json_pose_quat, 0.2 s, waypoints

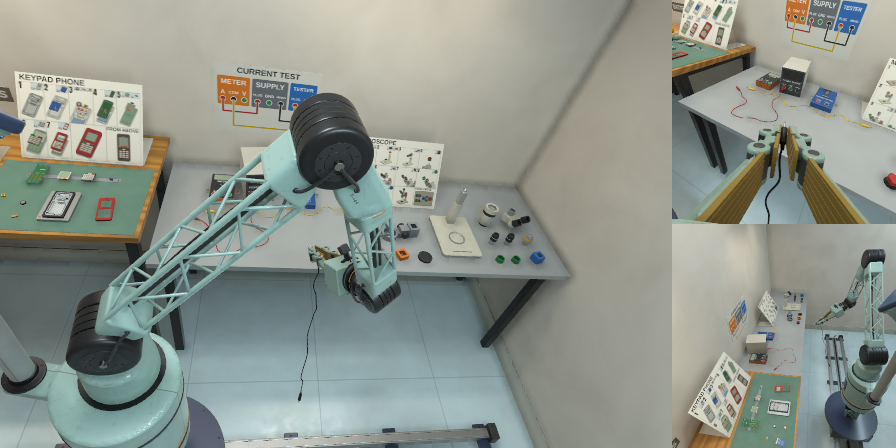R 467 -413 965, 71 48 -51, 56 -83 1, 11. Base. Camera -419 -396 1940, 73 -5 -69, 10 -98 17
{"arm": {"position": [0.467, -0.413, 0.965], "rotation": [0.143, -0.829, -0.257, -0.475], "gripper": 0.011}, "base": [0.000, 0.000, 0.000]}

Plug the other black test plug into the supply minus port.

{"arm": {"position": [0.469, -0.429, 1.022], "rotation": [0.144, -0.824, -0.242, -0.492], "gripper": 0.000}}
